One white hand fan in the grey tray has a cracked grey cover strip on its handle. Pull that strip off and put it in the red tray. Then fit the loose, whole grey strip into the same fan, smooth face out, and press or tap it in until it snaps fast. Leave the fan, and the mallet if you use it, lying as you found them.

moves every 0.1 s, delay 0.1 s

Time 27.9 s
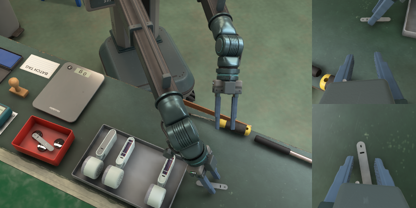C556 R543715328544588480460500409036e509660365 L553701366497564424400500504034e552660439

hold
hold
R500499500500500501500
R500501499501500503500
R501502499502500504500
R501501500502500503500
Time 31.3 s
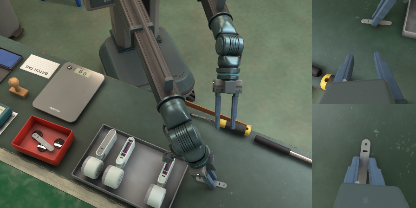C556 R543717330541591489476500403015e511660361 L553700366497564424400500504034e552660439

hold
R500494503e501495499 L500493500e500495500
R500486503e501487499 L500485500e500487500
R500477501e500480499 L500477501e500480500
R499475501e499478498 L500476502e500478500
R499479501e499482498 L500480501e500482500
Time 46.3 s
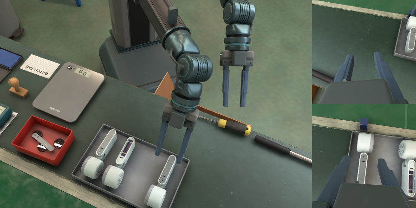C556 R508681334478582447408500538048e513629390 L553669366497563423400500504034e552629440

R499483501e499483497 L500484501e500483496
hold
hold
hold
hold
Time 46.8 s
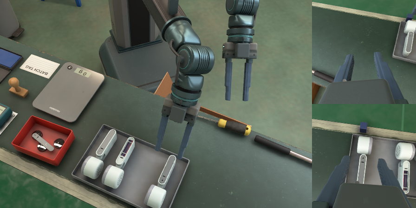C556 R507674334479583449408500538048e513622389 L553663366497565424400500504034e552622439

R500497501
hold
hold
hold
hold
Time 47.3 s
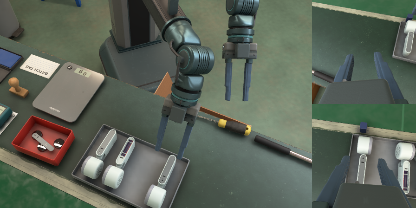C556 R507675334478583449408500538048e512622390 L553663366497565424400500504034e552622439

hold
hold
hold
hold
hold
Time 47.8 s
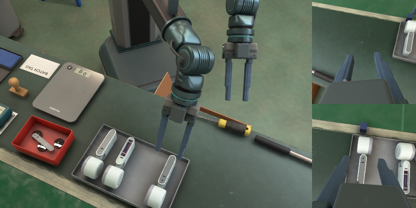C556 R507674334478583449408500538048e513622390 L553663366497565424400500504034e552622439

done
